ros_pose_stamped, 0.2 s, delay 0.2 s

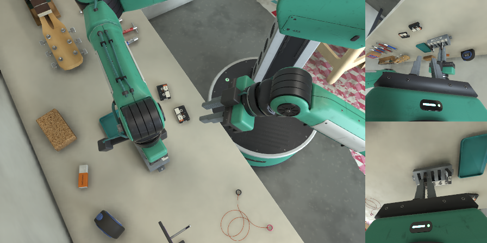R 555 -391 59, 0 0 -100, -71 -71 0, 7. L 461 -271 170, 4 -69 -72, 100 5 0, 26. Camera 760 -269 796, -39 -8 -92, -24 97 2
right_pose: {position: {x: 0.5545, y: -0.3912, z: 0.0587}, orientation: {x: -0.924, y: 0.383, z: 0.000, w: 0.001}}
right_gripper: {position: 0.0070}
left_pose: {position: {x: 0.4610, y: -0.2713, z: 0.1701}, orientation: {x: 0.640, y: 0.673, z: -0.254, w: 0.271}}
left_gripper: {position: 0.0260}

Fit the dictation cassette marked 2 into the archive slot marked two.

right_pose: {position: {x: 0.5545, y: -0.3910, z: 0.0482}, orientation: {x: -0.924, y: 0.383, z: 0.000, w: 0.001}}
right_gripper: {position: 0.0000}
left_pose: {position: {x: 0.4612, y: -0.2711, z: 0.1701}, orientation: {x: 0.641, y: 0.672, z: -0.255, w: 0.270}}
